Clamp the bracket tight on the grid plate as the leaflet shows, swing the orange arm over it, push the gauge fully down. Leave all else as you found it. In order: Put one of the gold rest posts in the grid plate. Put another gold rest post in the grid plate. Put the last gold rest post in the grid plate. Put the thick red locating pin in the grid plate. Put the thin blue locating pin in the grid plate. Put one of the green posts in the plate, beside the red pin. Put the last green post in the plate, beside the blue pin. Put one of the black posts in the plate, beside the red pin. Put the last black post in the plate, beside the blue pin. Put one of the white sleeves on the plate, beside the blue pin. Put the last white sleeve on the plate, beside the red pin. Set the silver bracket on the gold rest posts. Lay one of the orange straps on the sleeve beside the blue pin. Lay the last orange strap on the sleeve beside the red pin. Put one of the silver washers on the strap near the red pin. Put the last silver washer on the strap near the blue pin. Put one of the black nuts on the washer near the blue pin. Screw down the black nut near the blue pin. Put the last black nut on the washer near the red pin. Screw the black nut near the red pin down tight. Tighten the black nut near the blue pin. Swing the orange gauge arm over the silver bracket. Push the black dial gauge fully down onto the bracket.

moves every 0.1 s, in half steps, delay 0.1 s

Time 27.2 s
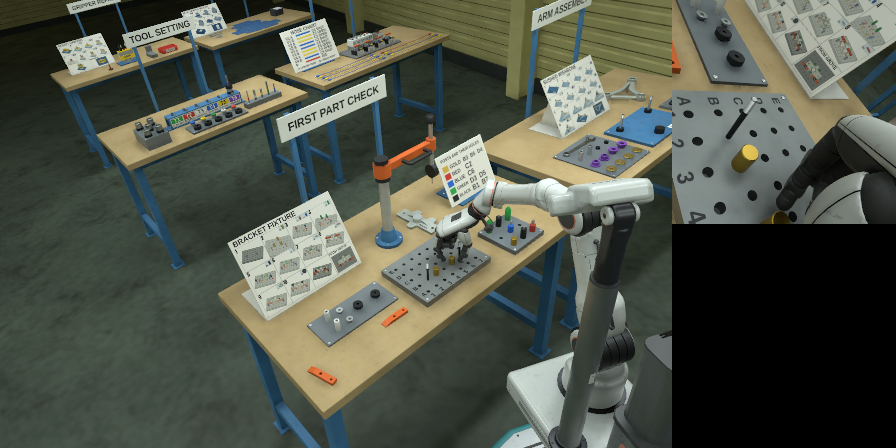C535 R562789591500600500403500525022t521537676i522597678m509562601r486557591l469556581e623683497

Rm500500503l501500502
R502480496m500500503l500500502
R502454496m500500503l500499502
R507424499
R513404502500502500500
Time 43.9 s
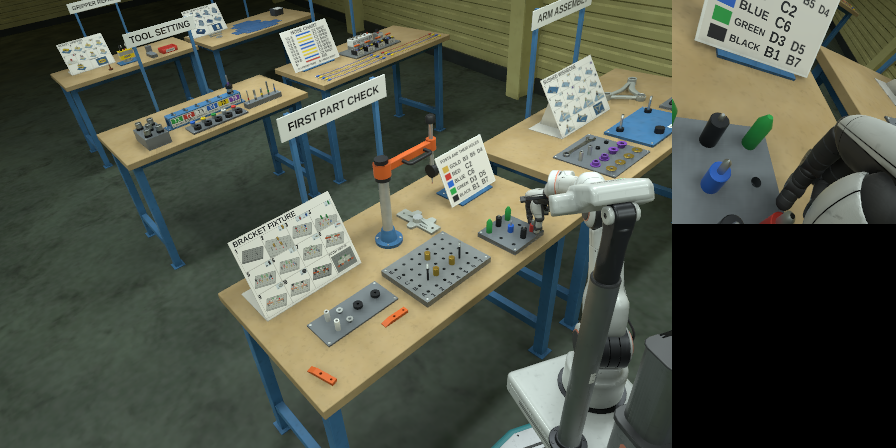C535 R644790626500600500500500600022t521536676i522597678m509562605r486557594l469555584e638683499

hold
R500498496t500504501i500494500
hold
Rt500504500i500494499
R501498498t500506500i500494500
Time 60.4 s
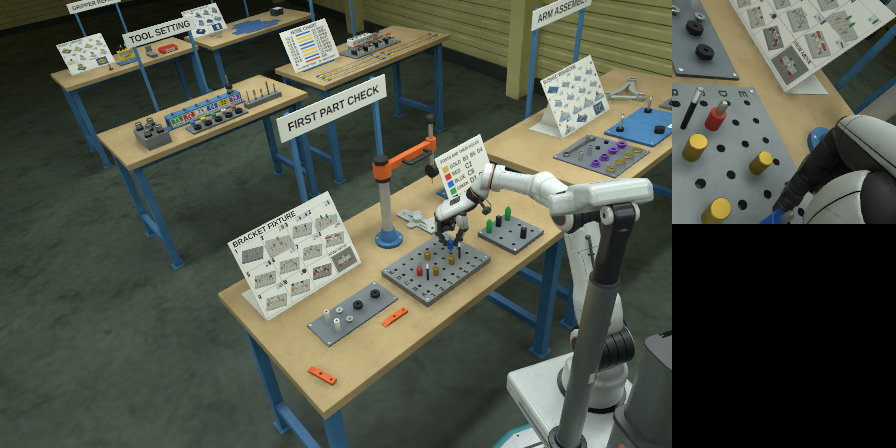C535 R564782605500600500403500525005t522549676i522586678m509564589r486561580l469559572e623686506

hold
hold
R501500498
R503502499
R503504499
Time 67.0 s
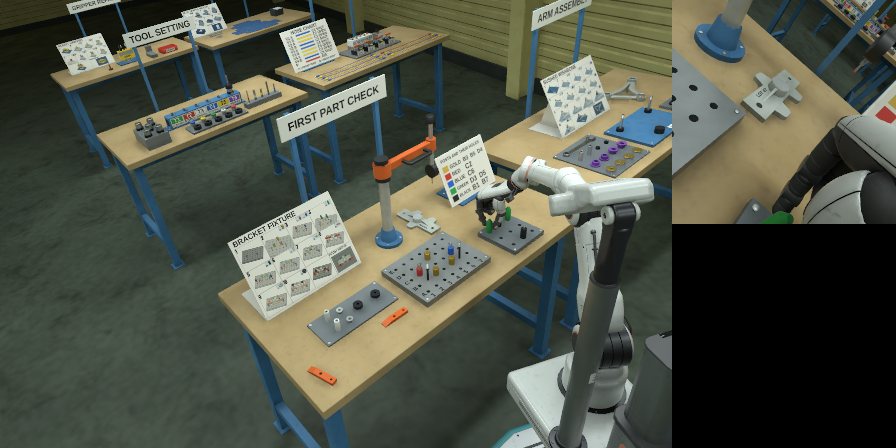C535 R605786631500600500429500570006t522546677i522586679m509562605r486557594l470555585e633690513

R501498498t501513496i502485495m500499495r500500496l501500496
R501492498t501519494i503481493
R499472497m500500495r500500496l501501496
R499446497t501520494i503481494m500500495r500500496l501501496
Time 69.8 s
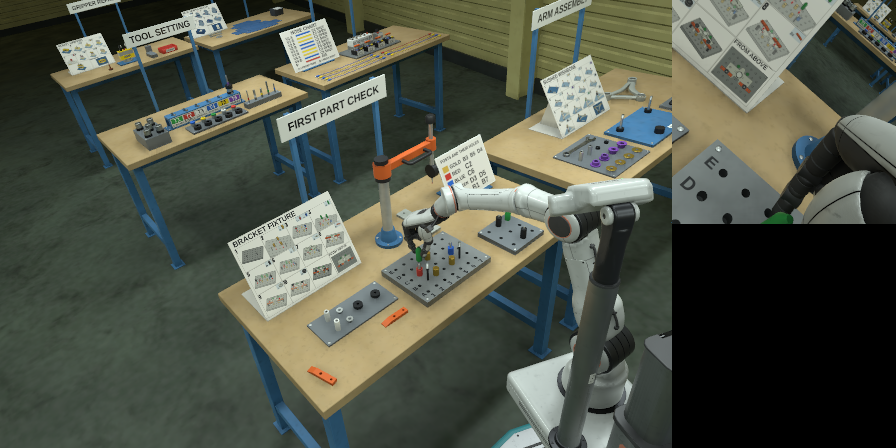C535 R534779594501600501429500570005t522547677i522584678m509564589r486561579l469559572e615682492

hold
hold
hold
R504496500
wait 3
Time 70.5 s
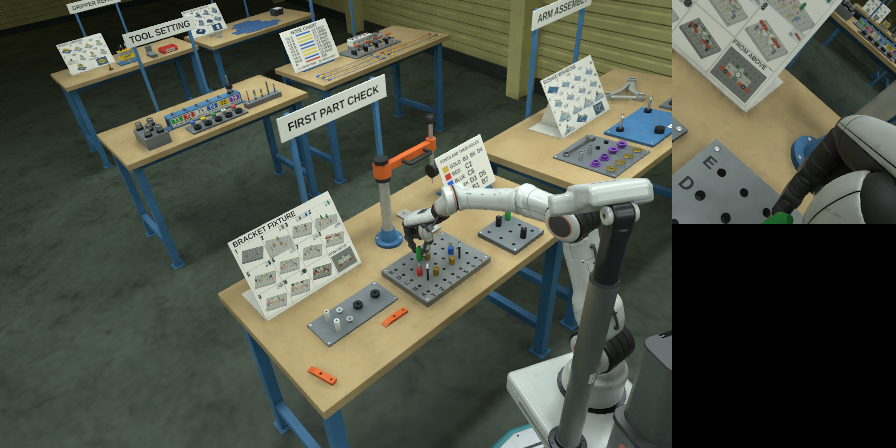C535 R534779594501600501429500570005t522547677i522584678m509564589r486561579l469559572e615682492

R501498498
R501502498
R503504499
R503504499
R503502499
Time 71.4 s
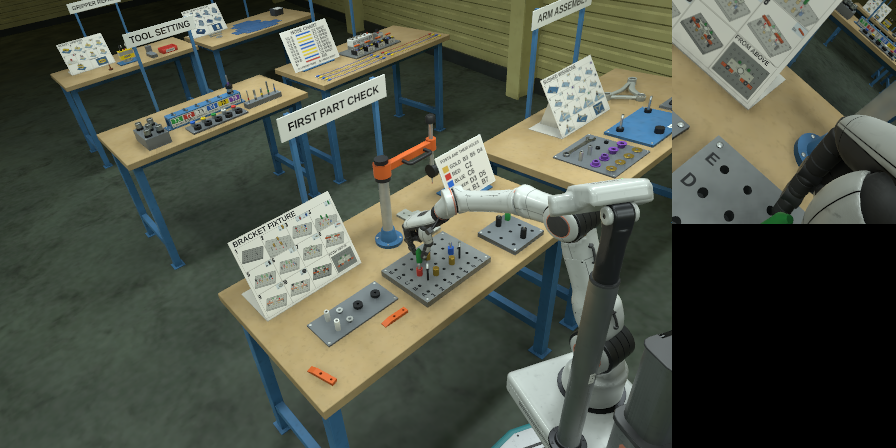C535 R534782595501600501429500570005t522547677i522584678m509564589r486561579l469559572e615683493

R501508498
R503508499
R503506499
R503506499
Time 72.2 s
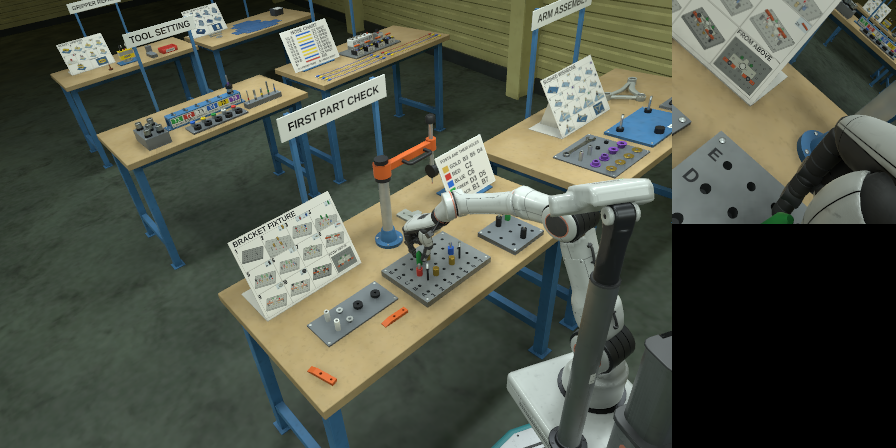C535 R534785595501600501429500570005t522547677i522583678m509564589r486561579l469559572e614683494

hold
hold
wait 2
R501498498t502511497i502490497
Rt500501500i500499500
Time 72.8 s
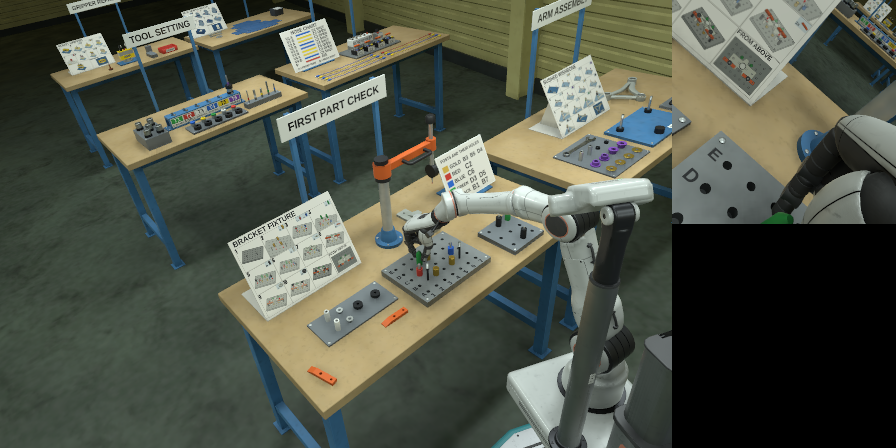C535 R534785595501600500429500570006t522547677i522584678m509564589r486561579l469559572e614683494

Rt500499500i500501500
Rt500499500i500501500
Rt500499500i500502500
R504498497t500498500i499503500
Rt500493499i499508499m500500503r500499502l500499502
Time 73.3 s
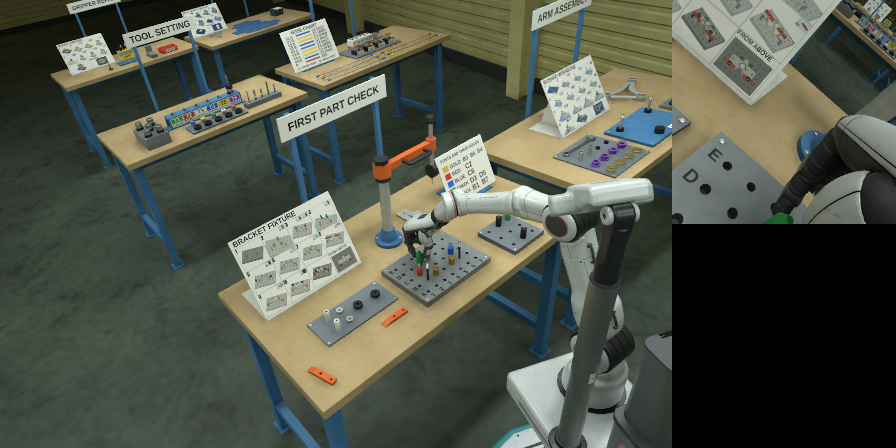C535 R534785595501600501429500570010t521544677i522586679m509564589r486561579l469559572e614683494

Rt500491499i499510499m500498509r500497509l500499505
Rt500494500m500499506r500499507l501498505
Rm499499509r500499504l501497508
Rm499499508r500500503l501498506
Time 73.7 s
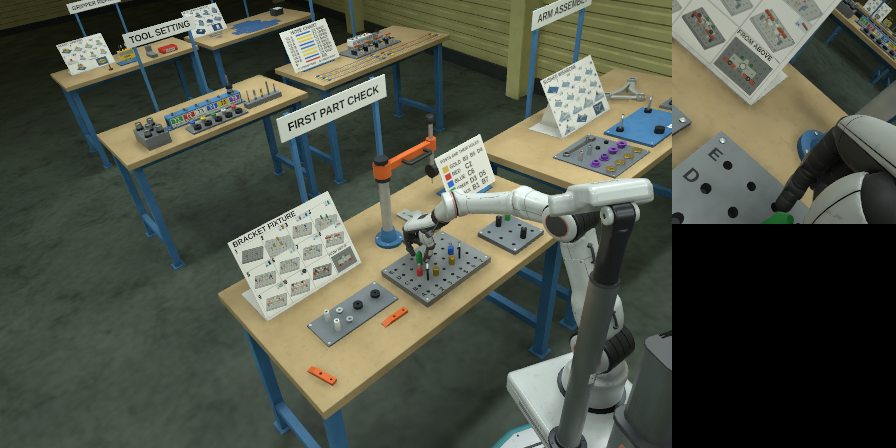C535 R534785595501600501429500570022t521536677i521596678m509563596r486559587l469557577e614683494

Rl501499505
R503486499m500500503r500500503
R503462499m500501502r500500503l501500502
R517442506r500500503
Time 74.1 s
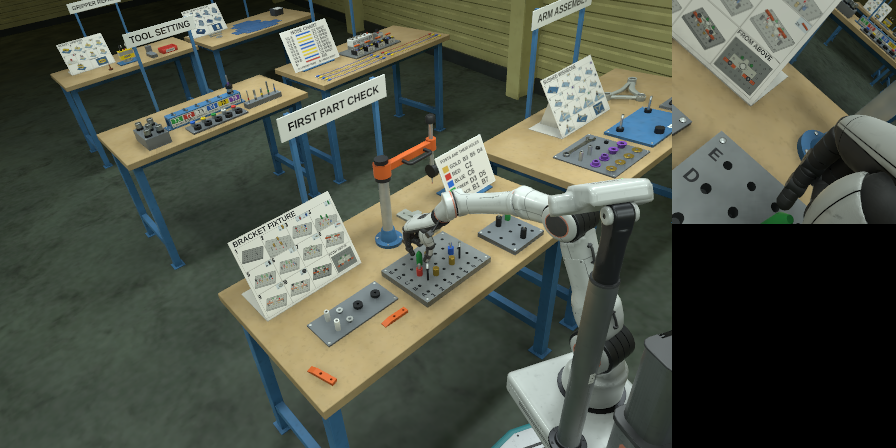C535 R534783595501600500429500570022t521536677i521597678m509561604r486558590l470556583e615682493

R547438523500502500500
R574454540499504502500m500500501r500499502
R592476549499504502500
R599492553500504500500
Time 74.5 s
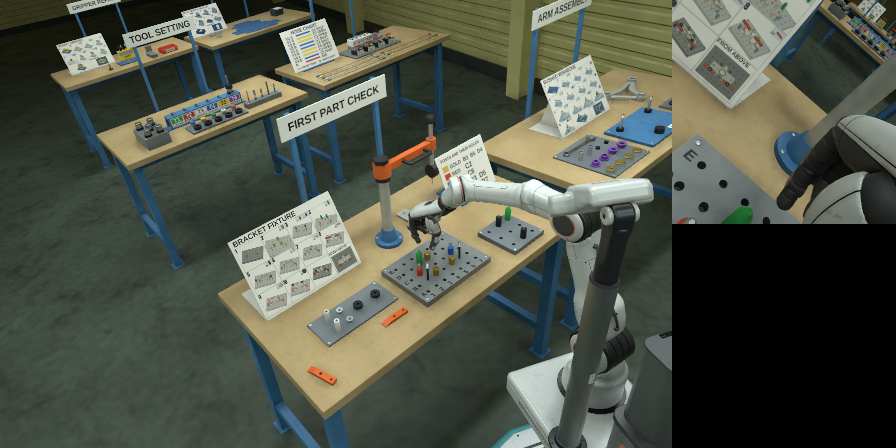C535 R545772601500600501430499572022t521536677i521597678m509562605r486558593l470556585e620681492

R600500555
R600500555498504499500
R598498554
R598498554501504498500
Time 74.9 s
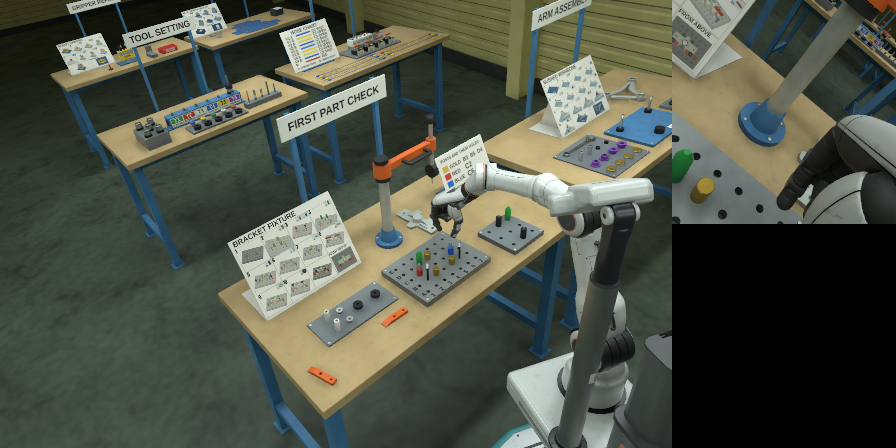C535 R566772613499600500432500573022t521536677i521597678m509562605r486557593l470556585e624683497

R601500553501506498500
R599498553
R599498553501504498500
R598498554501504498500
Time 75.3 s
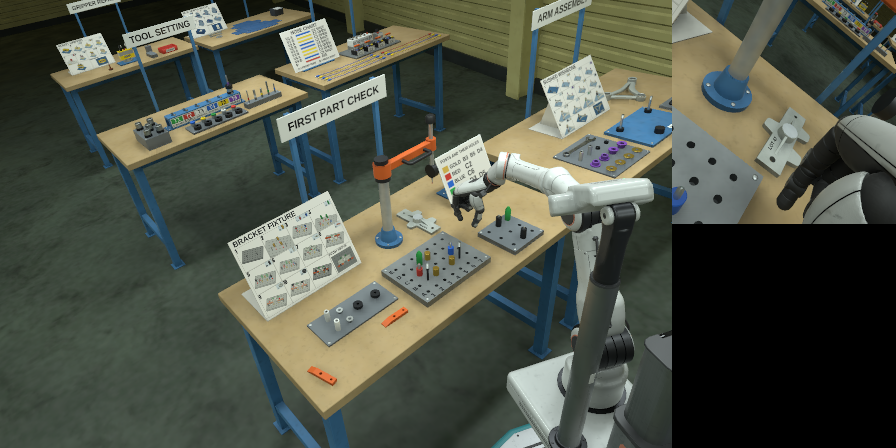C535 R588772625500600500434500575022t521536677i521597678m509562605r486557593l470556585e629685505

R598498554502504501500
R600498555502506501500
R599498553
R597504552501504498500
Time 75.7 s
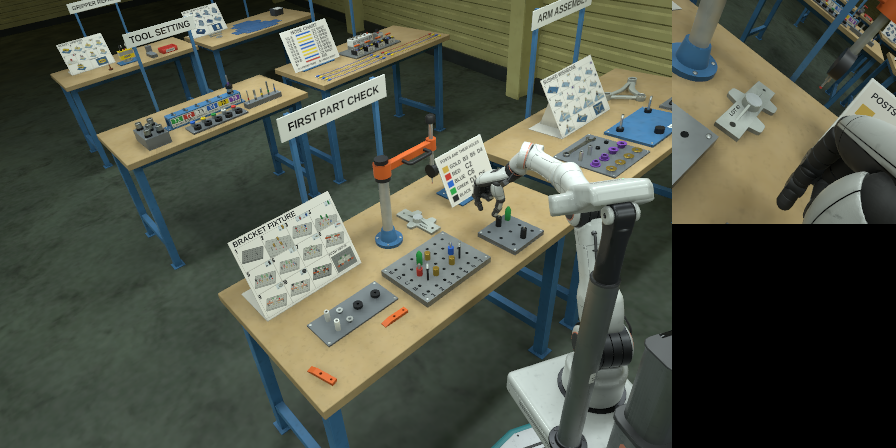C535 R609772637499600500437499577022t521536677i521597678m509562605r486557593l470556585e635691514

R594518550501504498500
R574536540501504498500
R542552523
R513554506
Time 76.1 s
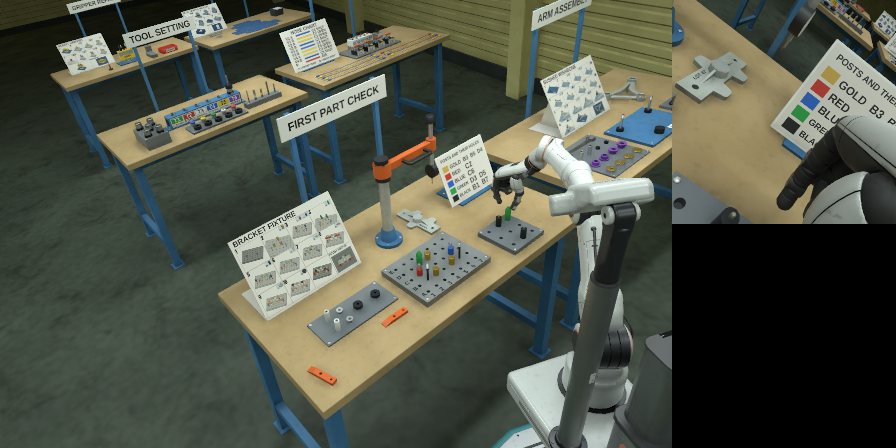C535 R625776646499600499438500579022t521536677i521597678m509562605r486557593l470556585e640697522

R501542498
R499524497
R498508499
R498500499
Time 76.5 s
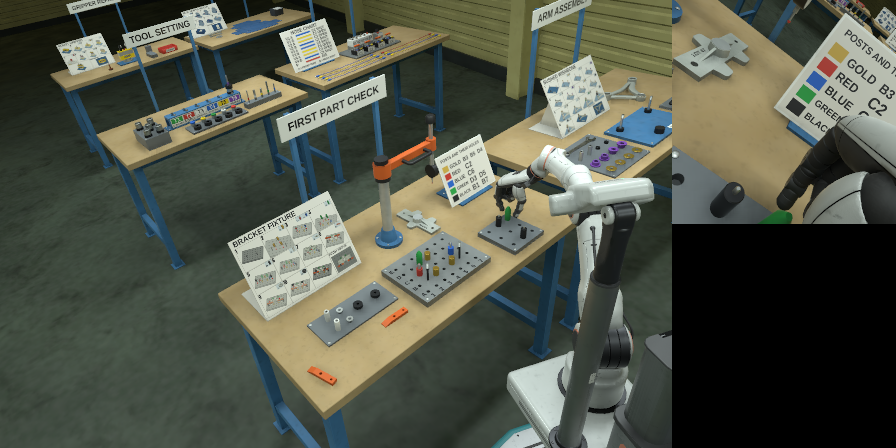C535 R627786647500600500439500579022t521536677i521597678m509562605r486557593l470556585e640699524

R499498497
hold
hold
R499498497
R497498496
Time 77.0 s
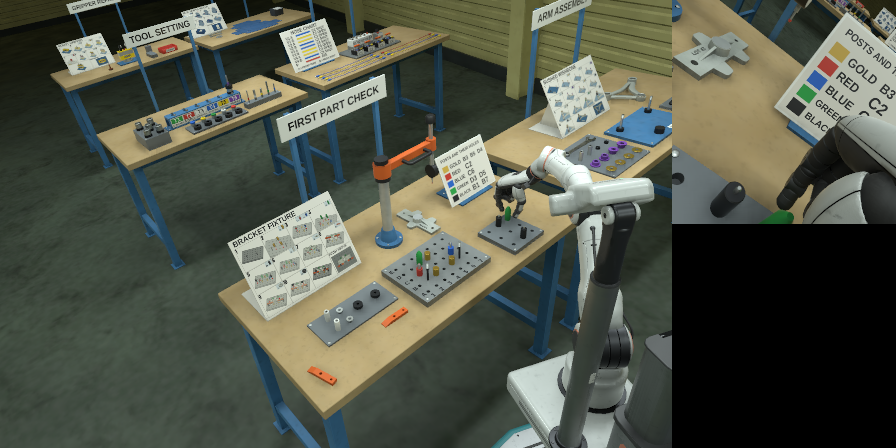C535 R627786647500600500439500579022t521536677i521597678m509562605r486557593l470556585e640699524

hold
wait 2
R500498500t500506500i500497501
R501498503
Rt500506500i500496500
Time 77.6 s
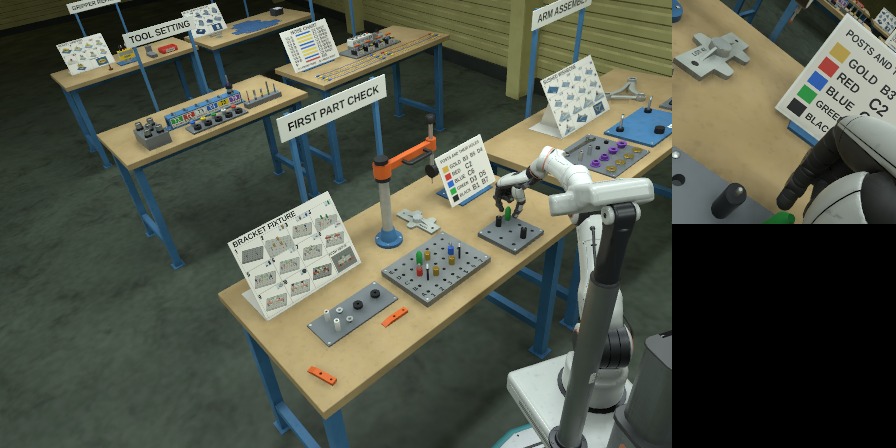C535 R627786647500600500439500579021t521537677i521597678m509562605r486557593l470556585e640699524

Rt500505500i500493500
Rt500505500i500493500
Rt500505500i500494500
Rt500505500i501493500
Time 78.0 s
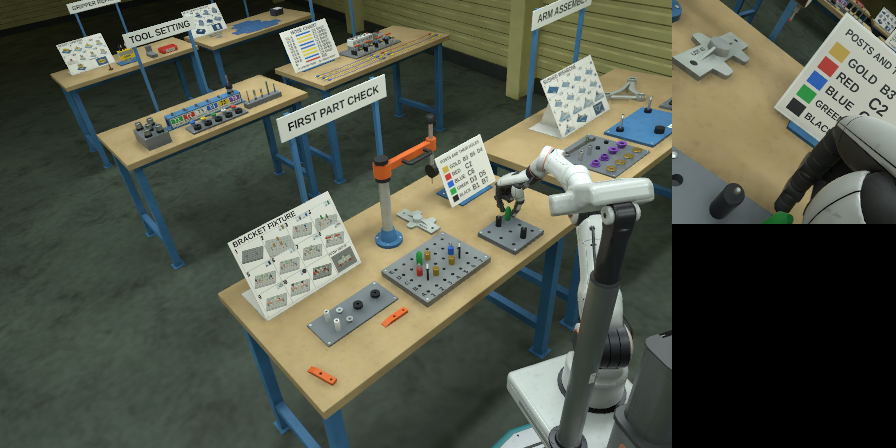C535 R627786648500600500439500579009t521545677i522589679m509562605r486557593l470556585e640699524

Rt500500499i501493500
Rt500502499i500497499
Rt501509497i501492497m500500498r500500499l500500499
Rt502518495i502487495m500499495r500500496l500500496
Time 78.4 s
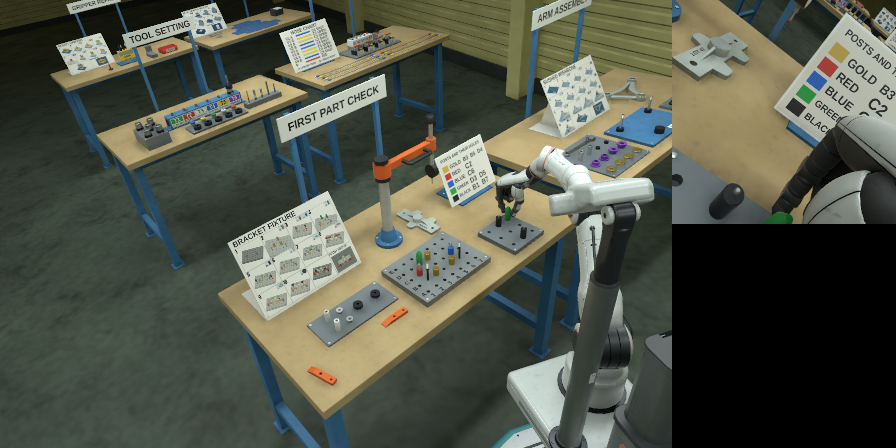C535 R627786648500600500439500579007t521545677i522585679m509562605r486557593l470556585e640699524

R501490498t502522494i503482494l501500496
R499468497m500500495r500500496l501501496
R497444496m500500495r500500496l501501496
R486420491r500500496
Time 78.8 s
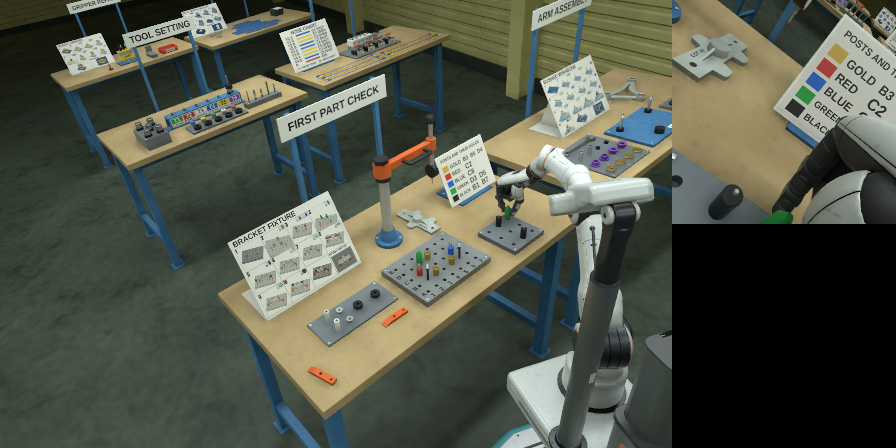C535 R627784648500600500439500579004t522548677i522585678m509561600r486557589l470556580e640699524

R471412482t502519494m500500496r500501496l500501497
R442432468m500500496r499501496l500501497
R418466453
R406490447498500499500m500500496r499501496l500501497
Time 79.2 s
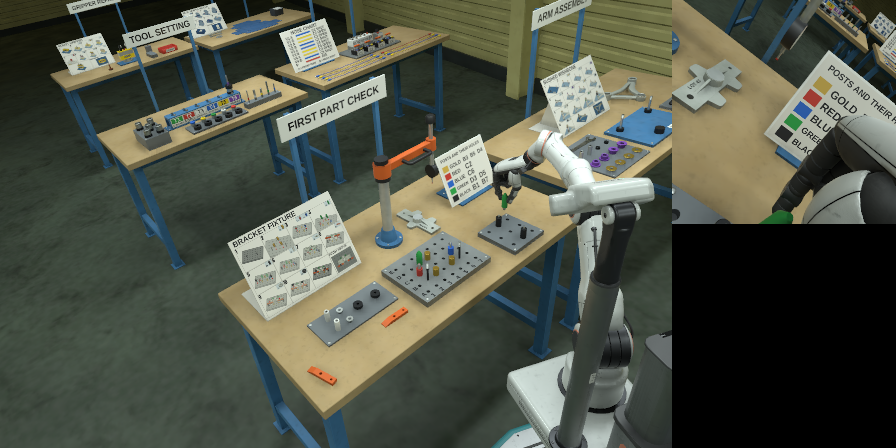C535 R620768644500600501439499579004t522548677i522585678m509562595r486558584l470557576e637694518

R404494446
R404498446m500501497r500502498l500501498
R406498447
R404496446m500502498r500502499l500501499
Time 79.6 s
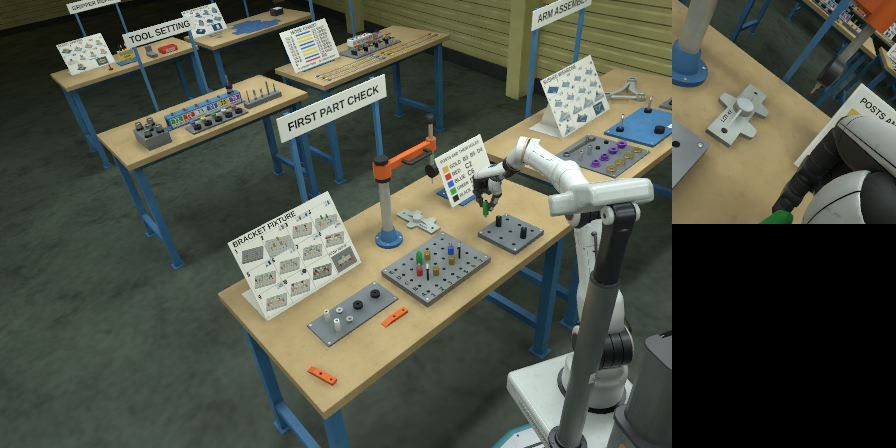C535 R600767633500600500439500579004t522548677i522585678m509562591r486559580l469559573e631687508

R404496446
R406496446
R406498446
R406496447499500502500
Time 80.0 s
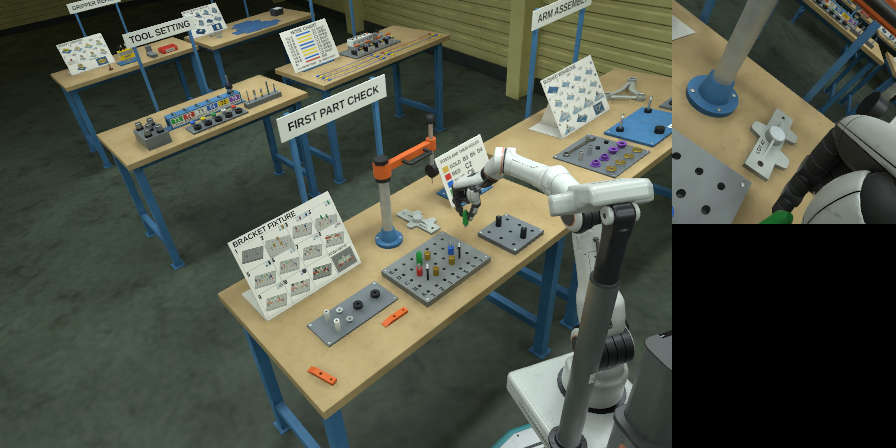C535 R576767621501600500439500579005t522548677i522585678m509564589r486561580l469560572e624683498

R406498447
R407506448
R415520452
R444538468
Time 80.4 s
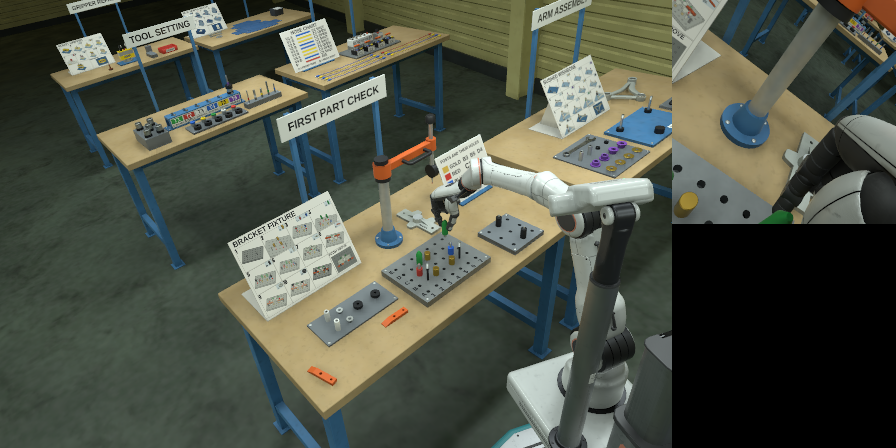C535 R558768611500600500439500579005t522548677i522585678m509564589r486561580l469560572e621682494

R477548484
R496544494
R503530499
R504512500
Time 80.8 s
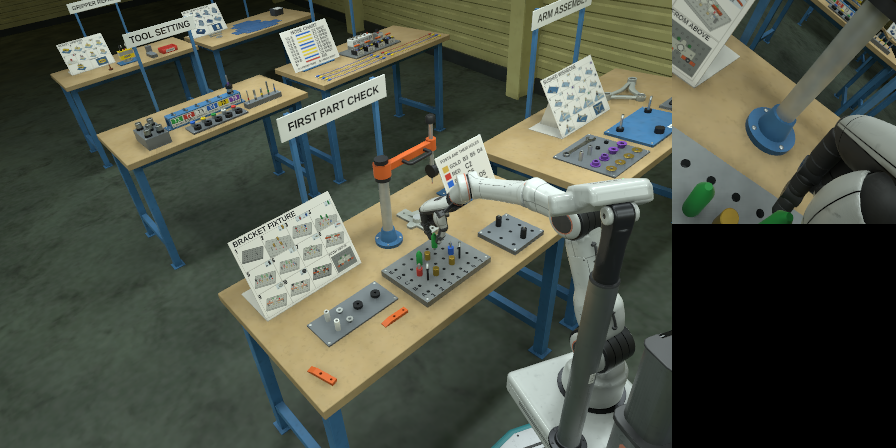C535 R550777606501600500439501579005t522548677i522585678m509564589r486561580l469560572e618682495

R503500499
hold
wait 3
R503496499
R504496500
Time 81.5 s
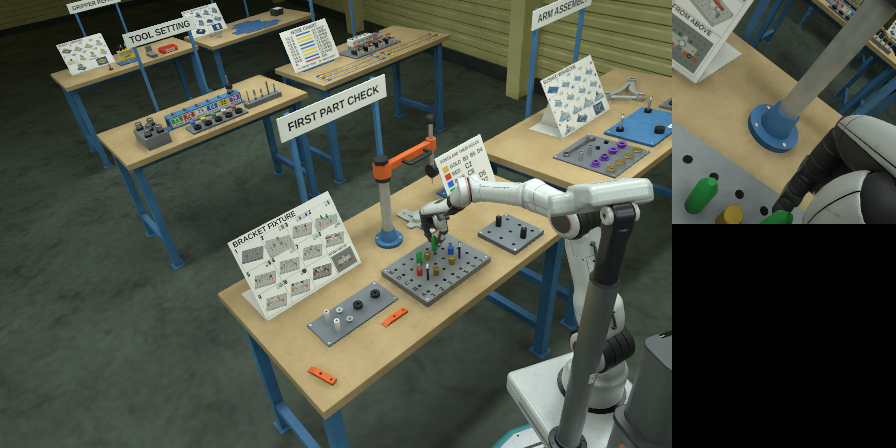C535 R550779607500600500439500579005t522548677i522585678m509564589r486561580l469560572e618683495

hold
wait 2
R503498499
R503502499
R503504499
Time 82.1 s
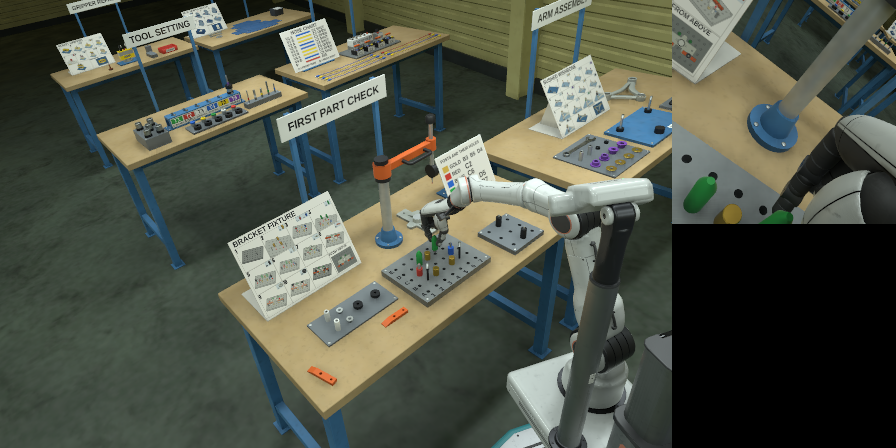C535 R550779607500600500439500579005t522548677i522585678m509564589r486561580l469560572e618683495

R501504498
R501504498
R503506499
R503508499
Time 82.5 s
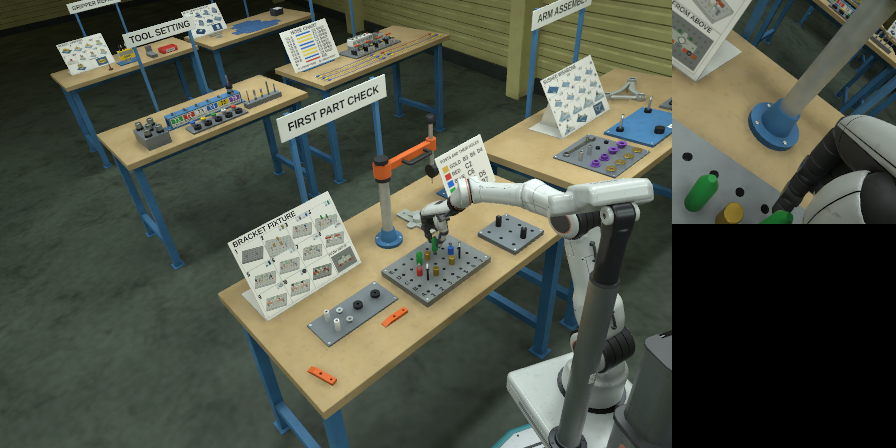C535 R550781607500600500439500579005t522548677i522585678m509564589r486561580l469560572e618683496

R503508499
R502508496
R501508498
R503508499
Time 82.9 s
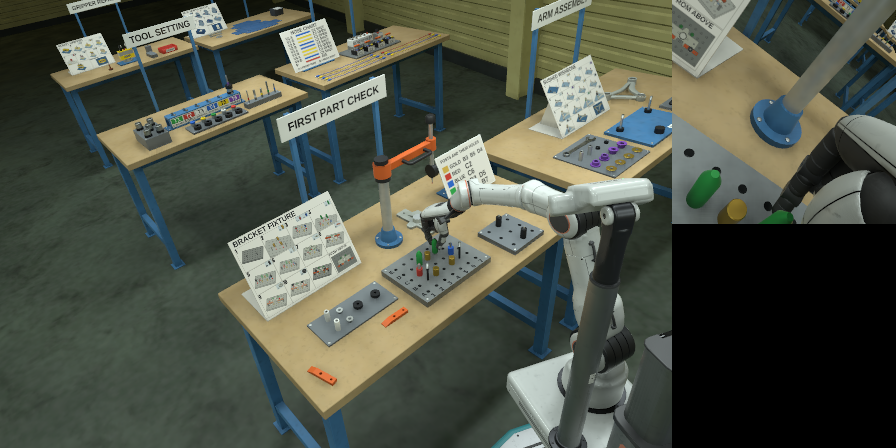C535 R550783607500600500439500579005t522548677i522585678m509564589r486561580l469560572e618683496

R503508499
R503506499
R501506498
R501508498
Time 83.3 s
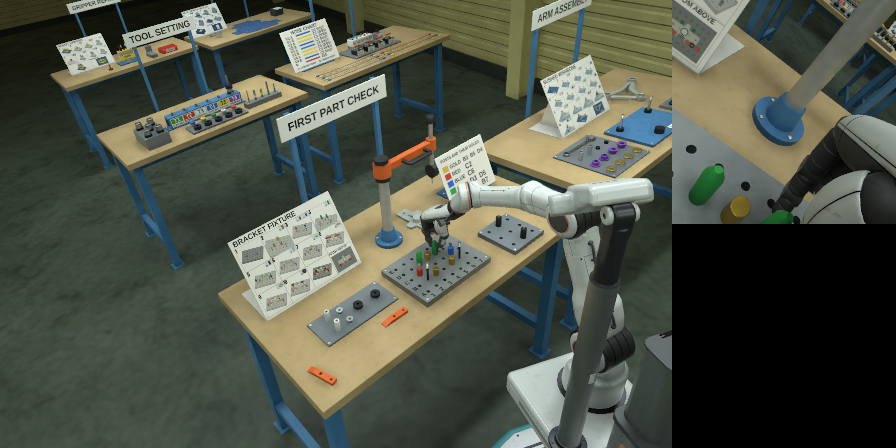C535 R550785607500600500439500579005t522548677i522585678m509564589r486561580l469560572e618683497

R503496499
R503496499
hold
hold
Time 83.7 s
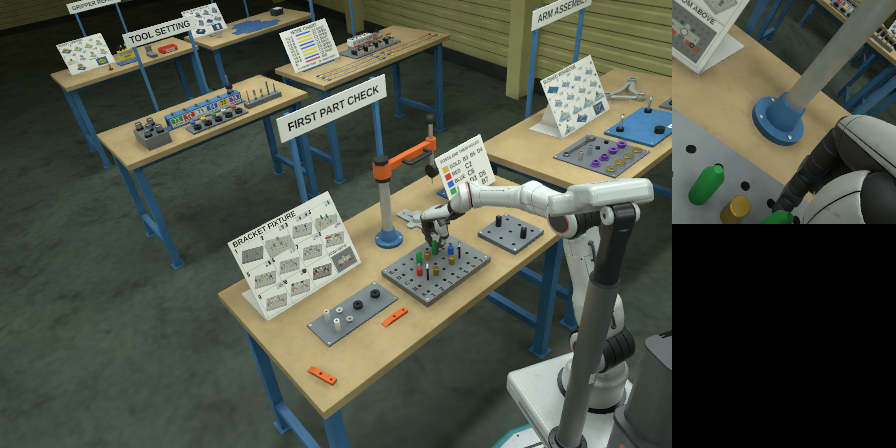C535 R551785607500600500439500579005t522548677i522585678m509564589r486561580l469560572e618683497

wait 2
R501498498t501510497i501490497
Rt500501500i500499500
Rt500499500i500501500
Rt500499500i500502500
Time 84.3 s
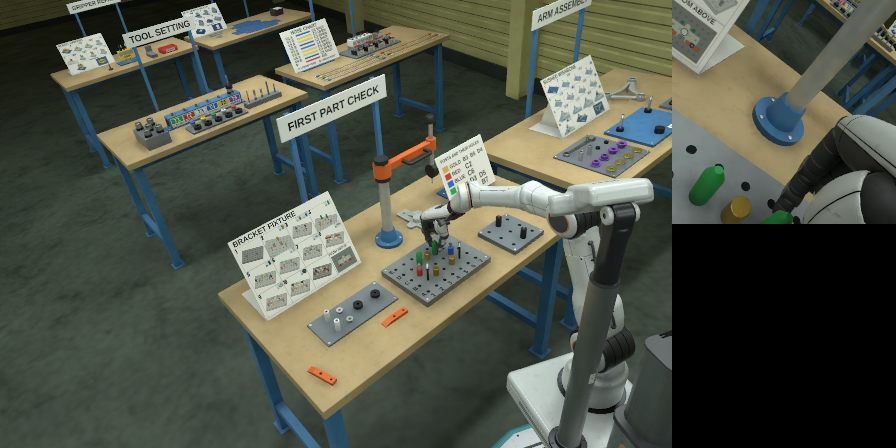C535 R550785607500600500439500579007t522547677i522586679m509564589r486561580l469560572e618683497

Rt500499500i500502500
Rt500498500i499503500
Rt500492500i499507500m500500503r500498503l500499502
Rt500489499i499508499m500498509r500499505l501497507
Rt500493499m500499506r500499505l501498505
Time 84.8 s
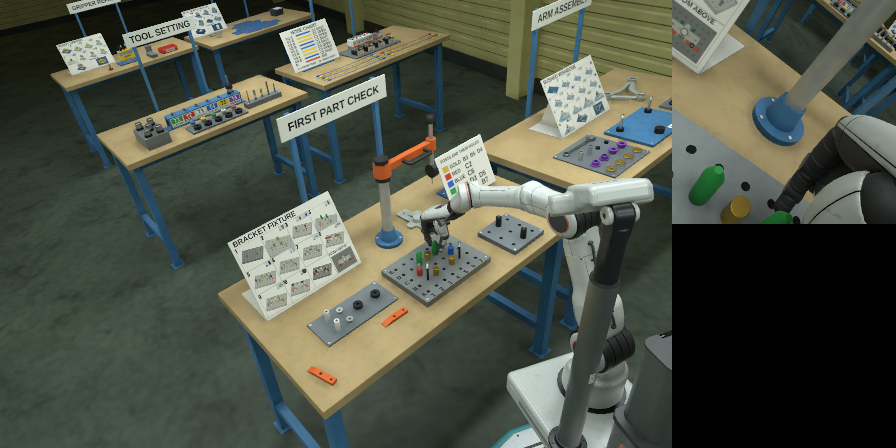C535 R550785607500600500439500579015t522541677i522592679m509564591r486559581l468559574e618683497

Rt500497500i500503500m499499509r500498509l501498507
Rm499499508r500498507l500500504
Rr500499507l500500504
Rt500501500m500500503r500500503l501500502
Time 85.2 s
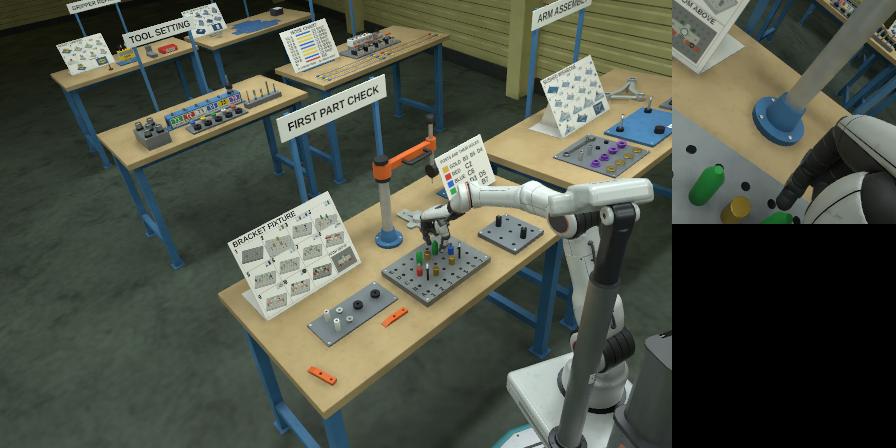C535 R550785607500600500439500579022t521536677i522597678m509561603r486557591l469557582e618683497

Rm500501502r500500502
R503486499l501499501
R503466499l500499501
R515448505m500500501l500499501
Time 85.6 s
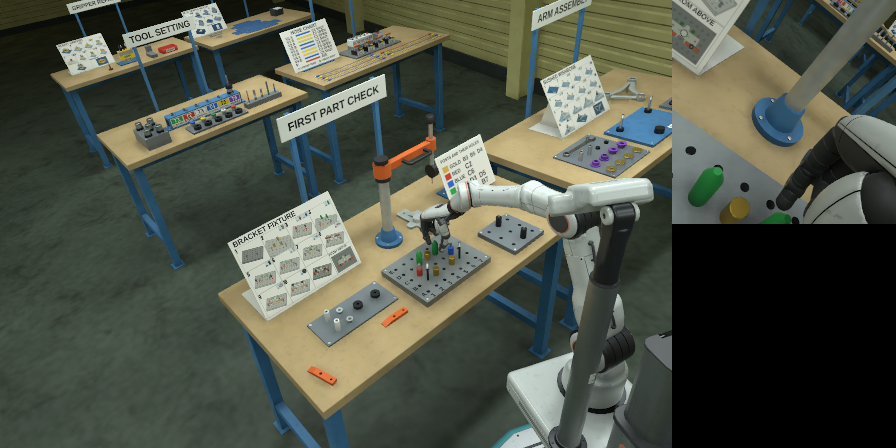C535 R550783607500600500439500579022t522536677i522597678m509562605r486557593l470556583e618683497

R545446517
R569458531l501500501
R585478539
R591494542
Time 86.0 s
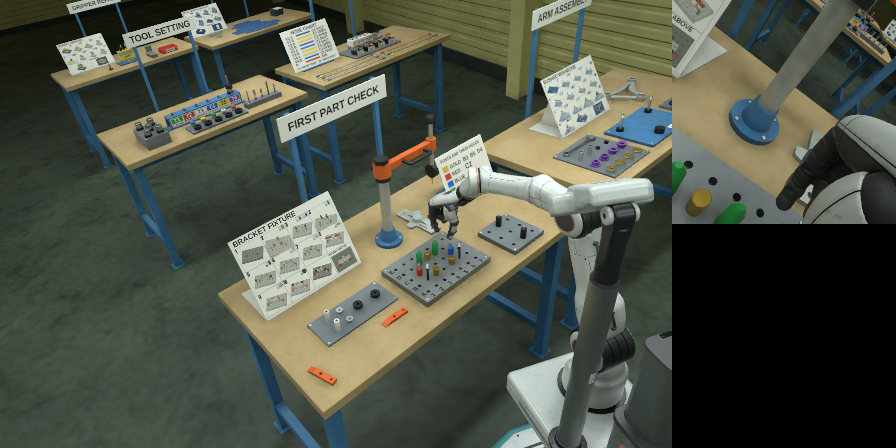C535 R561773612500600500439500579021t522536677i522597678m509562605r486557593l470555584e621682495

R593500543
R593498543
R593498543
R593498543
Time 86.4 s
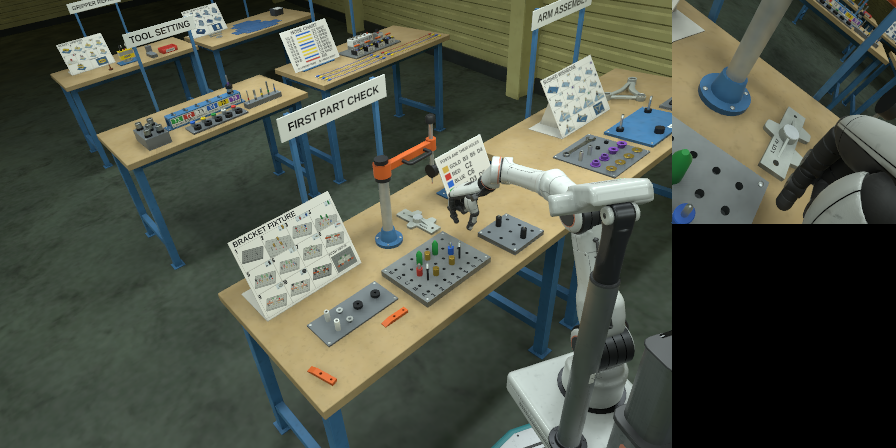C535 R583773623499600500439500579021t522536677i522597678m509562605r486557594l470555585e626684501

R593498543
R593498543
R590500544501500498500
R588508543
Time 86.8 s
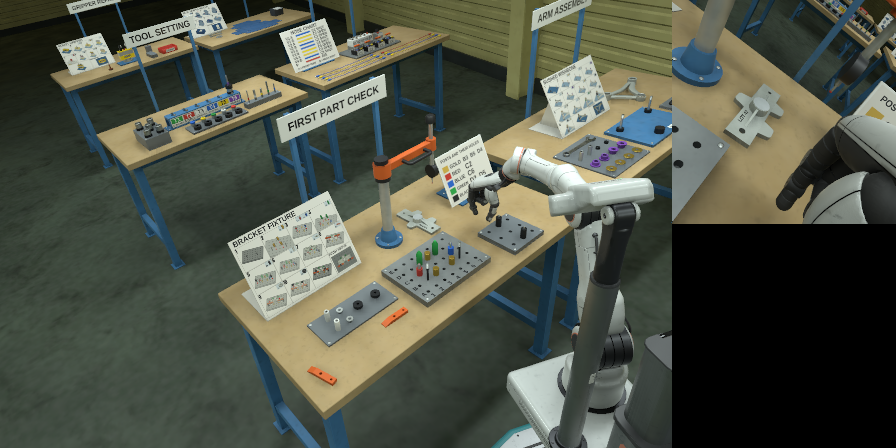C535 R600773631499600500439500579021t522536677i522597678m509562605r486557594l470555585e630686506

R584522538
R566538530
R533552514
R508552502
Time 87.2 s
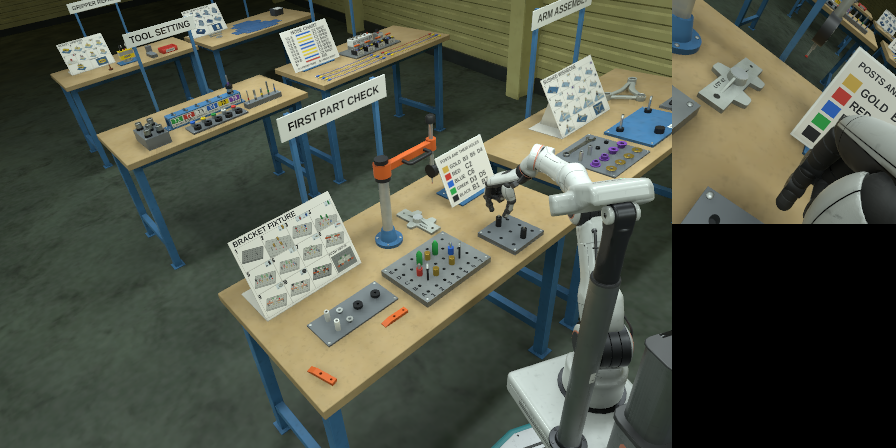C535 R616780639499600499439500579021t522536677i522597678m509562605r486557594l470555585e635691515

R501538498
R499520497
R499508497
hold
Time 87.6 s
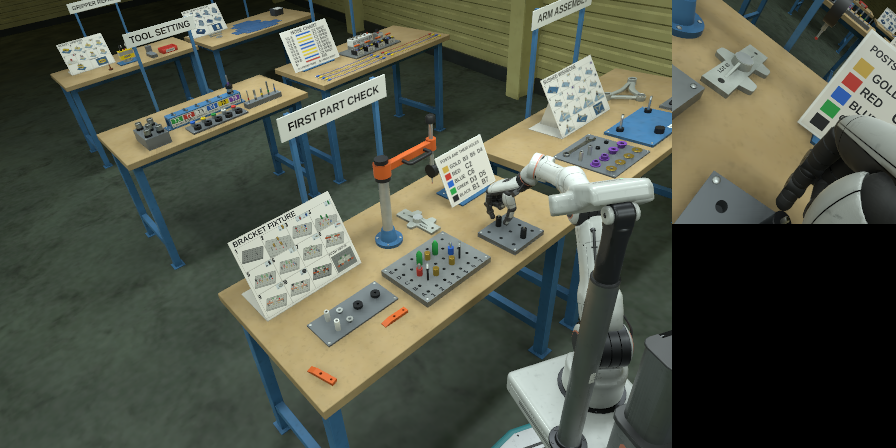C535 R616787639500600499439500579021t522536677i522597678m509562605r486557594l470555585e636693517

hold
R501498498
hold
hold
R499498497
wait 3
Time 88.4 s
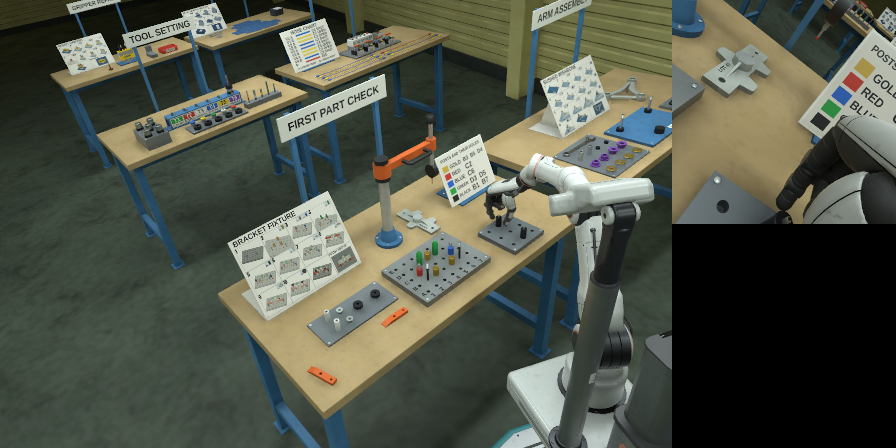C535 R616787639500600500439500579021t522536677i522597678m509562605r486557594l470555585e636693517

R500498500t500505500i500494500
R502498501502498501500
Rt500505500i500494500
Rt500505500i500494500
Ri500494500
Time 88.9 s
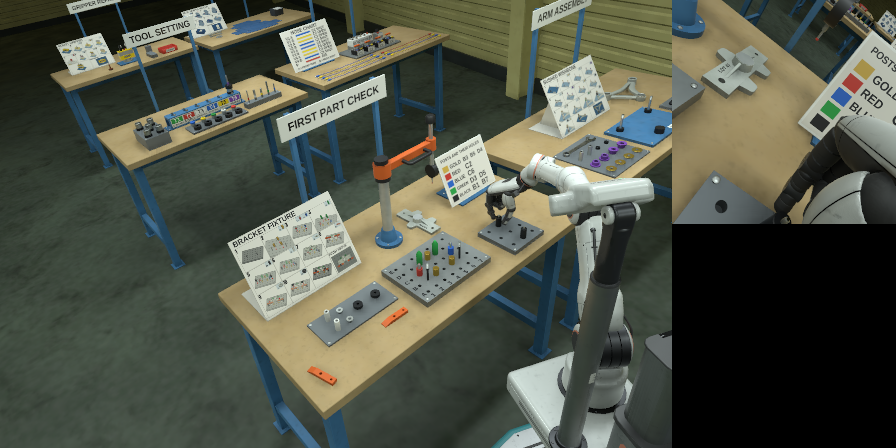C535 R616787639500600500438499579012t522542677i522590679m509562605r486557594l470555585e636693517

Rt499504500i500493500
Rt500505500i501493500
Rt500505500i500499499
Rt500504499i501494498
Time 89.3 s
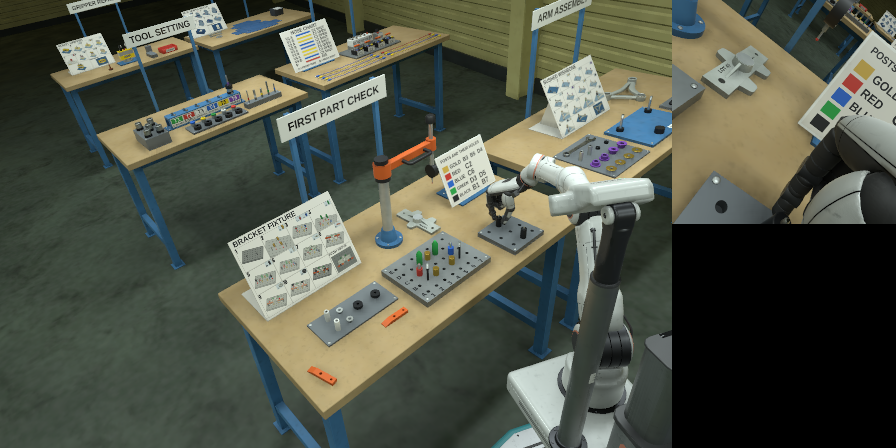C535 R616787639500600500438499579007t521546677i522585679m509562605r486557594l470555585e636693517

Rt501511496i502487495m500500496r500501497l500501497
Rt501517494i503480493r500500496l501500496
R501490498t502519494i503480493m500500495r500500496l501501496
R501470498i503481494m500500495r500500496l501501496
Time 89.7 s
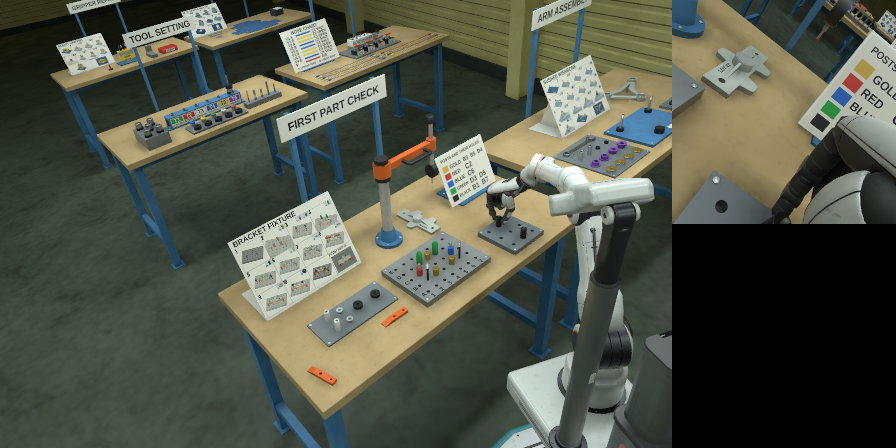C535 R616787639500600500438500579005t521546676i522584678m509562602r486557590l470556581e636693517

R501444498r500500496
R499416497m500500496r500501496l500501497
R498400495m500500496r500501496l500501497
R486396484498498499500
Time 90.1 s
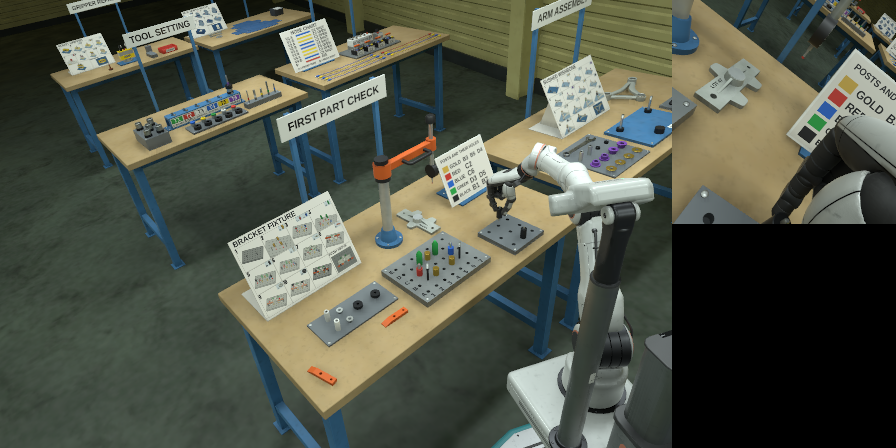C535 R616774639500600501438499579005t522546677i522583678m509562597r486558586l470558577e636691515

R467410471498494499500m500500496r499501496l500501497
R443440452500490500500m500500496r499501496l500501497
R426472437500488500500
R419490429498486499500m500501496r500502498l500501498
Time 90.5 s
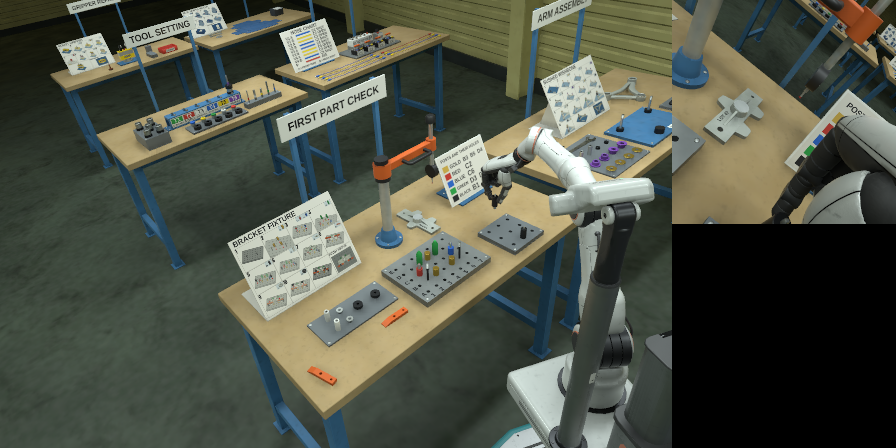C535 R605758630500600501433499575005t522546677i522583678m509563592r486559581l469559573e633685505

R419496429497486501500
R419498429499486502500
R419498429499484502500
R420498428497484501500
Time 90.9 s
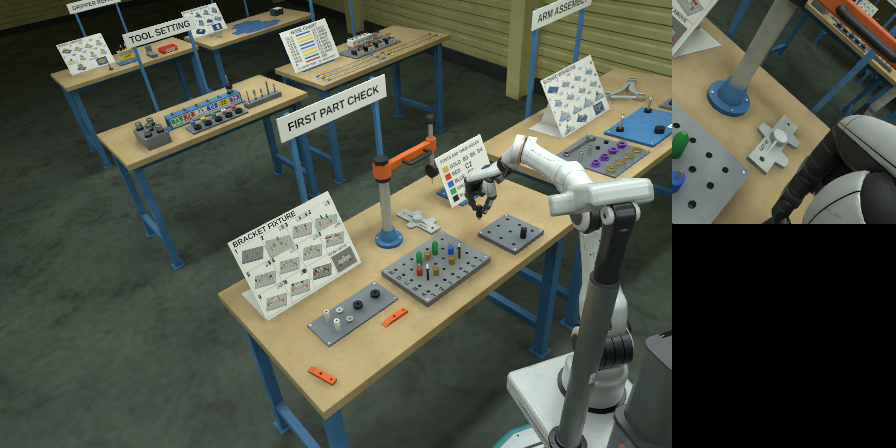C535 R590758617500600501427499568006t522546677i522583678m509564589r486560580l469560572e630682497

R420498428497486501500
R421498430499486502500
R419496429499484502500
R421498430499484502500
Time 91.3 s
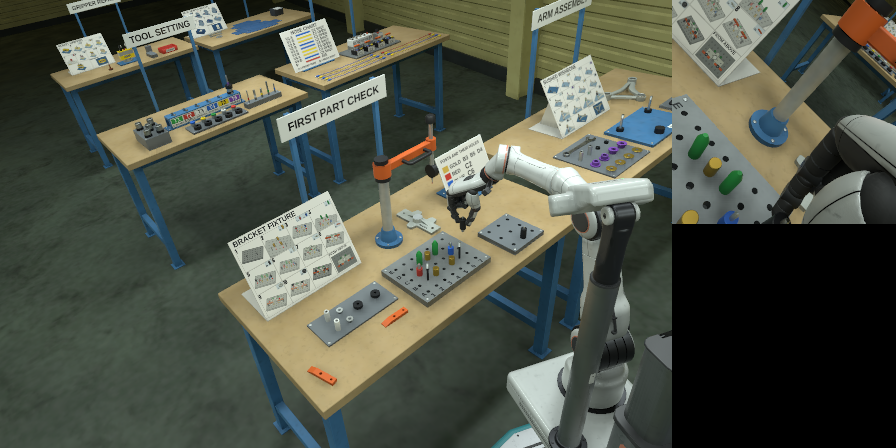C535 R572758602500600501420500560006t522546677i522583678m509564589r486560580l469560572e628679488

R421498430499486502500
R421498428497486501500
R421496428497486501500
R421496430499486502500
